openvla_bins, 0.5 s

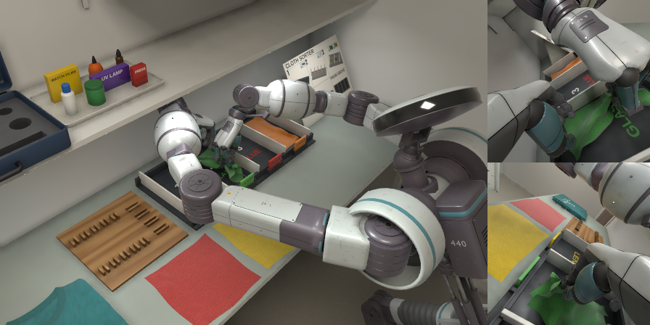R -59 -3 1669, -2 77 63, -67 46 -59, 0, tips 19 48 155, 31 60 154, 6 63 154. L -155 -61 1737, -2 77 63, -66 46 -59, 31, tips 17 -32 152, 34 -84 157, 4 -83 156. Base. Camera 1131, 2 -78 -63

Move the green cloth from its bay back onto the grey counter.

132 116 125 128 128 128 0 128 128 128 128 128 128 128 128 128 133 128 117 128 128 128 96 129 127 129 127 129 127 129 124 128 128 128 128
